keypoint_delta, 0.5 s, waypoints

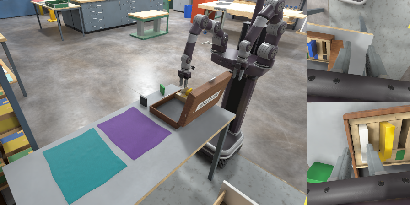R 252 789 1403, -1 100 -1, 74 0 -67, 32. L 599 634 1250, 0 100 0, 69 0 -73, 32. Base. Camera 893, 1 57 82, 100 -1 0

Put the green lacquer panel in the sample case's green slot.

R410493545488500476513500525 L499500500500500500500500500
